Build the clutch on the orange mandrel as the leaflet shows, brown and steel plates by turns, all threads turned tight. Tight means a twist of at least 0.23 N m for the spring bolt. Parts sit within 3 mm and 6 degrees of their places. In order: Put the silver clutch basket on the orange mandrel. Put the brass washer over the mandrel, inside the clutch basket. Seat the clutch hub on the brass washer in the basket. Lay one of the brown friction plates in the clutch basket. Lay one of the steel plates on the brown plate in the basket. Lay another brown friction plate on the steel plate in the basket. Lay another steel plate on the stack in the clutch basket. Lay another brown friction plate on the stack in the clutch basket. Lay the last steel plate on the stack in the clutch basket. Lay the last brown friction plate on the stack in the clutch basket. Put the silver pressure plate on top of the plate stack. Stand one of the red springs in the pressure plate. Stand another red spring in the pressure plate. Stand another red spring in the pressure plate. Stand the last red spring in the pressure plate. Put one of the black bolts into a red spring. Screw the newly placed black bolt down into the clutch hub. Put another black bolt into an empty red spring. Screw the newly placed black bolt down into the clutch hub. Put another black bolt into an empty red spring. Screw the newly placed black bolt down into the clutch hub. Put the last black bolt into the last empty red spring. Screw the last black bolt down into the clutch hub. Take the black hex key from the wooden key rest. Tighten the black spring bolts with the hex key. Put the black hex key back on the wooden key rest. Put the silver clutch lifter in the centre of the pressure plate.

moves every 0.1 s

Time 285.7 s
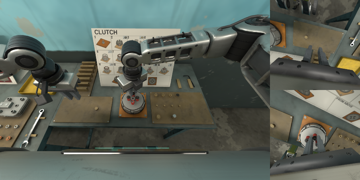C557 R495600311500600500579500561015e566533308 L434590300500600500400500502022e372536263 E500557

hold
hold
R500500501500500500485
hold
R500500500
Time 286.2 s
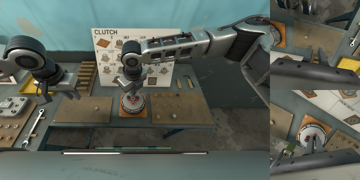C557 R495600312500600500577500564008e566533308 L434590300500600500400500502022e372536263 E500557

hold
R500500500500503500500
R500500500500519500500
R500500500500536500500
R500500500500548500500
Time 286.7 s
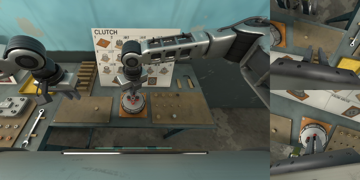C557 R495600312500600500592500540008e566534308 L434590300500600500400500502022e372536263 E500557

R500500500500555500500
R500500500500558500500e501505499
R500500500500559500500
R500500500500558500500
R500500500500558500500e500506499
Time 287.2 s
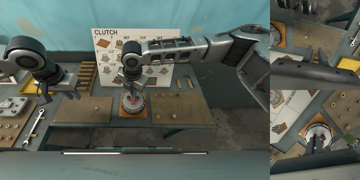C557 R495600312500600500578500438008e566538307 L434590300500600500400500502022e372536263 E500557

R500500500500558500500
R499500500500559500500
R499500500500559500500
R500500500500558500500e499505499
R500501500500558500500
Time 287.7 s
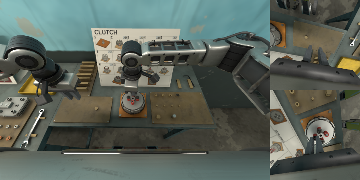C557 R495600311500600500479500402008e566541306 L434590300500600500400500502022e372536263 E500557

R500501500500558500500
R500501500500558500500
R500501500500559500500
R500501500500559500500
R500501500500558500500e498507498
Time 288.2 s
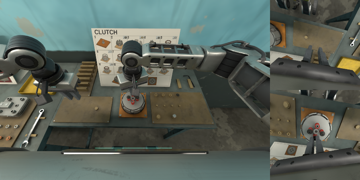C557 R495600311500600500403500476008e567547305 L434590300500600500400500502022e372536263 E500557

R500501500500558500500
R500501500500558500500
R500501500500558500500
R500501500500557500500
R499501500500553500500
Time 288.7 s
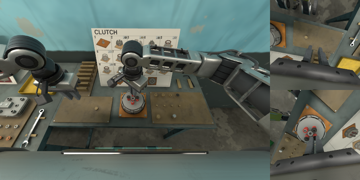C557 R495600311500600500434500575008e566553303 L434590300500600500400500502022e372536263 E500557

R499501500500545500500e498508497
R499501500500526500500
R500501500500509500500
hold
hold
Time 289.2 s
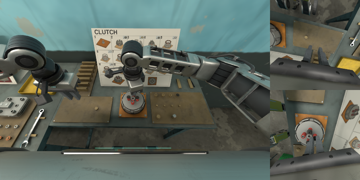C557 R495600311500600500471500596008e566555302 L434590300500600500400500502022e372536263 E500557

R500501500500500500512
hold
hold
hold
R500499500
R501495501
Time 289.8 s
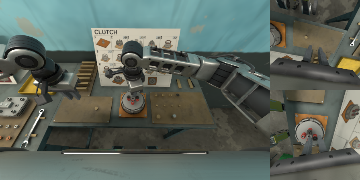C557 R495600311500600500471500596020e566555302 L434590300500600500400500502022e372536263 E500557

R504491501500498500504
R514490501500488500500
R526492502500477500500
R539498505500470500500
R547504506500465500500
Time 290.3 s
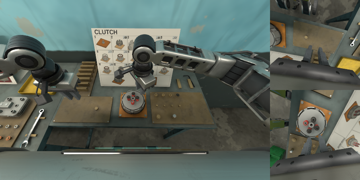C557 R506597313500600500444500583024e576552300 L434590300500600500400500502022e372536263 E500557

R551508505500463500500
R552509505500464500500
R552509505500464499500e543486476
R551509505500464499500
R551509505499467500500
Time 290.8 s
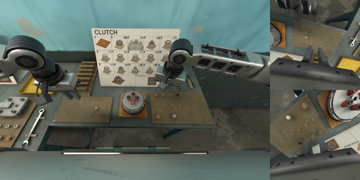C557 R534601315500600501404500528024e601546287 L434590300500600500400500502022e372536263 E500557

R550509505499472500500
R543508505500484500500
R533507504
R521504503500499499500
R511502501
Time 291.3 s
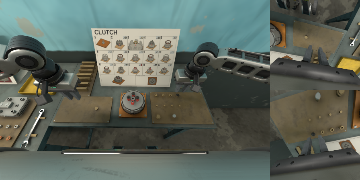C557 R555605318500600500400500502024e612542275 L434590300500600500400500502022e372536263 E500557

hold
R501501500
hold
hold
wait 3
R500502500
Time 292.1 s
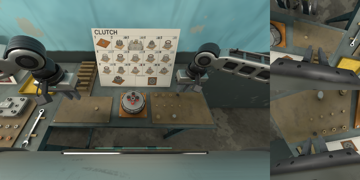C557 R556606318500600500400500502024e613542274 L434590300500600500400500502022e372536263 E500557

R500506500
R500511500
R500515500
R500516500
R500515500
